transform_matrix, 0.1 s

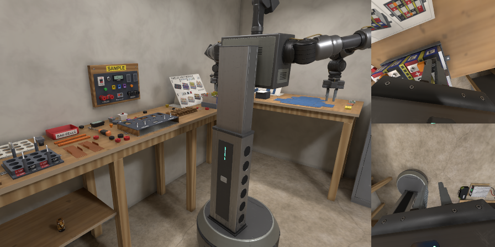R 501 -290 1033, 0 0 -100, 38 -92 0, 27. L 512 671 974, 0 0 -100, 91 -41 0, 9. Base. Camera -1126 -727 1321, 63 71 -30, 75 -67 0
right matrix: 0.924 0.381 -0.001 0.501 0.381 -0.924 0.001 -0.290 0.000 -0.001 -1.000 1.033; gripper: 0.027
left matrix: 0.414 0.910 0.001 0.512 0.910 -0.414 -0.001 0.671 -0.001 0.001 -1.000 0.974; gripper: 0.009
base: 0.000 0.000 0.000

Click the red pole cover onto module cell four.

left matrix: 0.829 0.560 0.000 0.512 0.560 -0.829 -0.001 0.670 -0.001 0.001 -1.000 0.973; gripper: 0.000
